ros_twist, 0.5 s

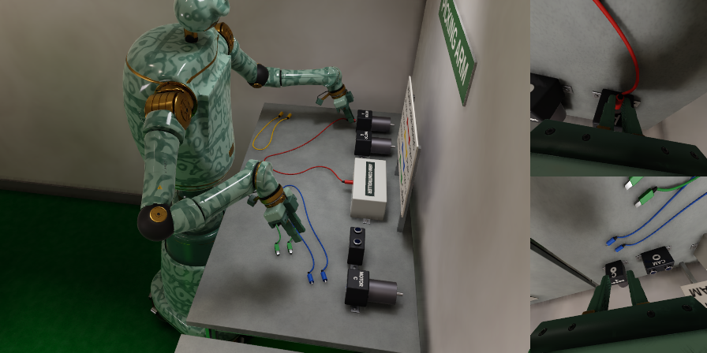R 419 -334 964, 55 -9 -83, 14 99 -2, 29. L 531 490 849, 47 0 -88, -1 100 0, 12. Base. Camera 521 -1310 1932, -15 77 -62, 98 19 -1

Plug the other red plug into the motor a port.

right_twist: {linear: {x: 0.000, y: 0.000, z: 0.000}, angular: {x: 0.00, y: 0.00, z: 0.00}}
right_gripper: {position: 0.029}
left_twist: {linear: {x: 0.012, y: 0.001, z: 0.001}, angular: {x: 0.00, y: 0.01, z: 0.01}}
left_gripper: {position: 0.000}
cmd_vel: {linear: {x: -0.001, y: 0.000}, angular: {z: 0.002}}
